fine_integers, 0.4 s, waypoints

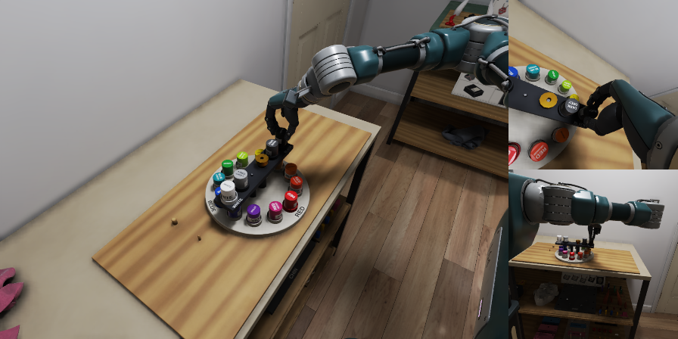R 528 -237 145, 0 0 -100, 98 -18 0, 22, tips 15 28 124, 25 64 125, 7 65 125, -10 43 56, -22 42 50. Base. Camera 233 289 609, 42 -57 -71, -82 -58 -1
52802,-23739,14461,-24099,-20122,-81,2207,1545,2762,12415,2463,6441,12511,681,6497,12506,-1007,4330,5551,-2201,4204,5042,0,0,0

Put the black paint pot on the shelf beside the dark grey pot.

52781,-23693,13586,-24102,-20125,-77,756,1886,5570,11406,2196,5005,12036,590,5048,11914,-1020,4356,5543,-2127,4120,5085,1,-2,0
